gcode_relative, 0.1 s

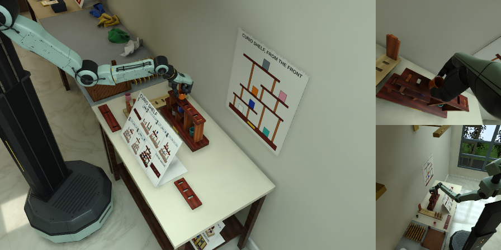R 659 426 1028, 0 0 -100, 67 74 0, 19, tips 21 30 148, 20 81 150, 8 54 76, -14 52 68. Base. Camera 1157 -763 2111, -25 65 -72, 92 39 4

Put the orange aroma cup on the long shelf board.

G91 G1 X0.0 Y0.0 Z0.0 A0.0 B0.0 C0.0 S3.2
